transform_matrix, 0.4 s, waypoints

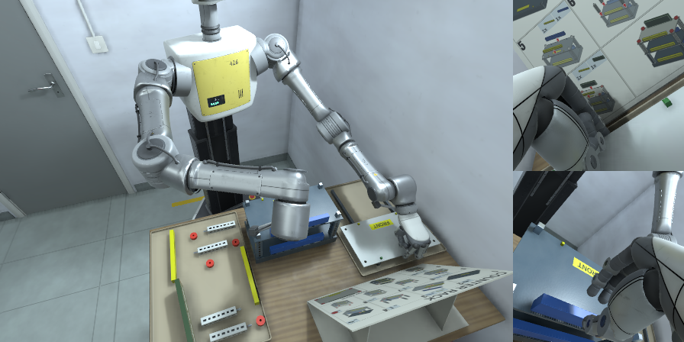R 651 -64 223, -2 21 -98, -87 48 12, 23, tips 15 31 135, 26 70 136, 7 70 136, -11 43 71. L 868 278 30, 20 -5 -98, -95 24 -21, 0, tips 22 -48 87, 19 -53 135, 7 -47 81, -11 -43 72. Base. Camera 1001 -354 871, -62 34 -71, 50 87 -2
right matrix: -0.498 -0.867 -0.019 0.651 -0.849 0.483 0.212 -0.064 -0.175 0.122 -0.977 0.223; gripper: 0.023; thumb: 0.015 0.031 0.135; index: 0.026 0.070 0.136; middle: 0.007 0.070 0.136; ring: -0.011 0.043 0.071
left matrix: -0.243 -0.949 0.201 0.868 -0.970 0.239 -0.046 0.278 -0.004 -0.207 -0.978 0.030; gripper: 0.000; thumb: 0.022 -0.048 0.087; index: 0.019 -0.053 0.135; middle: 0.007 -0.047 0.081; ring: -0.011 -0.043 0.072
base: 0.000 0.000 0.000

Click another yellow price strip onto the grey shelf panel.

right matrix: -0.735 -0.677 -0.035 0.658 -0.670 0.718 0.190 -0.097 -0.104 0.163 -0.981 0.223; thumb: 0.015 0.030 0.135; index: 0.025 0.071 0.136
left matrix: -0.234 -0.949 0.213 0.815 -0.972 0.229 -0.046 0.291 -0.005 -0.217 -0.976 0.031; index: 0.019 -0.052 0.135; middle: 0.007 -0.047 0.080
